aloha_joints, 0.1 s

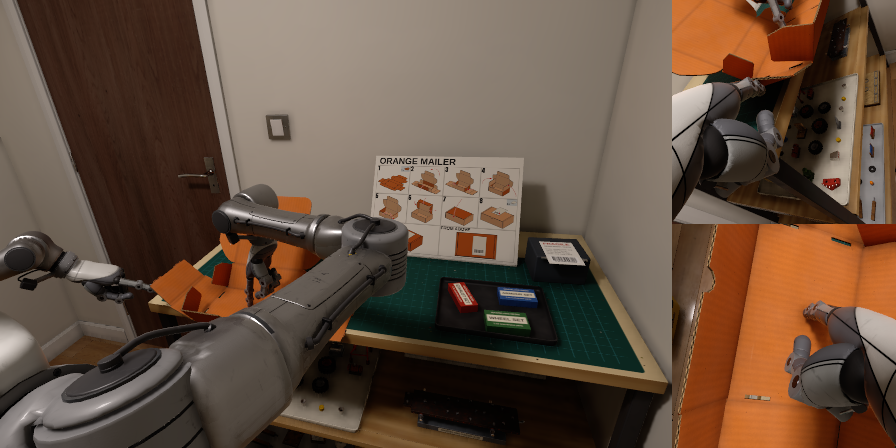R joints 78 34 -70 95 84 -92 11, 606 -61 904, -26 -56 -79, 33 72 -61, 0, tips 29 90 94, 28 155 105, 6 44 69, -10 41 63. L joints 12 69 -11 124 85 -60 -18, 531 339 876, 8 -9 -99, -56 82 -11, 0, tips 29 -91 94, 28 -154 105, 5 -43 69, -11 -41 64. Torso joints 664. Base. Camera -42 -444 1419, 86 30 -41, 29 -95 -7
[0.211, 1.197, -0.190, 2.163, 1.485, -1.055, -0.316, 0.00, 0.029, -0.091, 0.094, 0.028, -0.154, 0.105, 0.005, -0.043, 0.069, -0.011, -0.041, 0.064, 1.367, 0.589, -1.217, 1.661, 1.473, -1.598, 0.188, 0.00, 0.029, 0.090, 0.094, 0.028, 0.155, 0.105, 0.006, 0.044, 0.069, -0.010, 0.041, 0.063, 0.664, 0.000, 0.000, 0.000]

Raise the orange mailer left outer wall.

[0.432, 1.203, -0.267, 2.130, 1.604, -1.216, -0.341, 0.00, 0.029, -0.091, 0.094, 0.028, -0.156, 0.102, 0.005, -0.043, 0.069, -0.011, -0.041, 0.064, 1.379, 0.562, -1.249, 1.625, 1.483, -1.641, 0.184, 0.00, 0.029, 0.091, 0.095, 0.027, 0.146, 0.115, 0.006, 0.043, 0.069, -0.010, 0.041, 0.063, 0.664, 0.000, 0.000, 0.000]
